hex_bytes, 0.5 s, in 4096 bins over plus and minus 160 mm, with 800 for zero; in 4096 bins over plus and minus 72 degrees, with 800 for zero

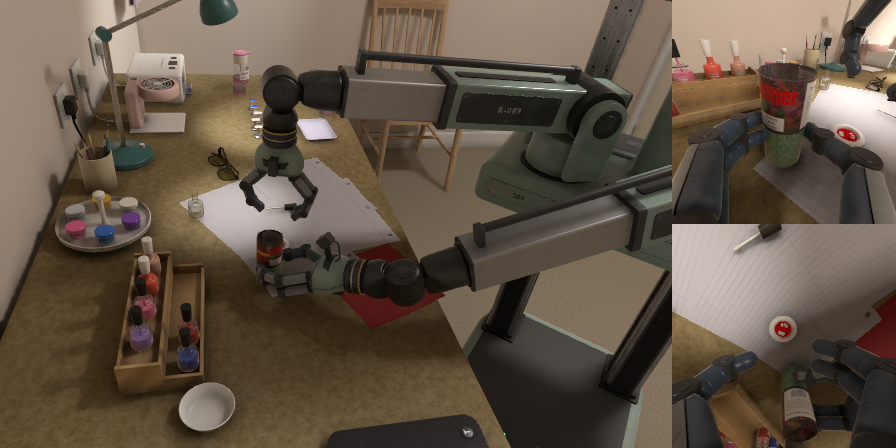R -64 567 812, 0 100 -3, 98 -1 -19, 54, tips 0 -36 134, 12 35 135, -12 35 135. L -63 612 707, -91 22 35, 36 0 93, 39, tips 0 28 145, 12 -28 146, -12 -27 146. Camera 656, 5 58 81, 100 -8 0

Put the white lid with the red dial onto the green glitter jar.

80380288D8078047F18FF800800800800800800800800800800800800800800800CEB800800800800800800800800800
